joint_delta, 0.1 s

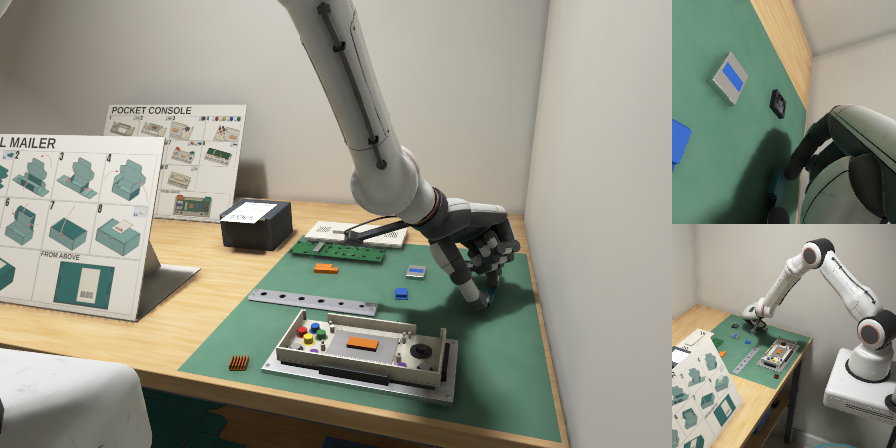R joints 25 53 96 63 -31 -72, 654 -397 808, -15 -54 -83, 95 -32 4, 20, tips 24 38 155, 24 96 156, 9 63 90, -14 59 80, -31 59 73. Torso joints 595. Base. Camera -42 -303 1199, 91 21 -36, 21 -98 -4

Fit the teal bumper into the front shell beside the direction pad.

R469509478704439424485t501506498i501495499m500501499r499501499l500500499
